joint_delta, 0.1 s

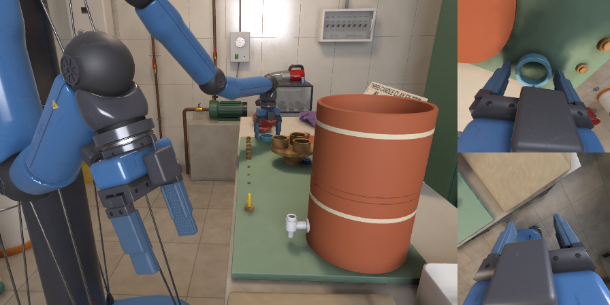R joints 15 -2 136 2 -114 -9, 427 -301 989, 34 -6 -94, -9 -100 3, 75. L joints 64 36 53 0 -89 -123, 326 721 833, 0 0 -100, -86 -52 0, 86. Torso joints 705. Base. Camera 610 -586 1223, -32 89 -33, 94 33 -1

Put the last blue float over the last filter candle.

L502502495505502498477 B500500500
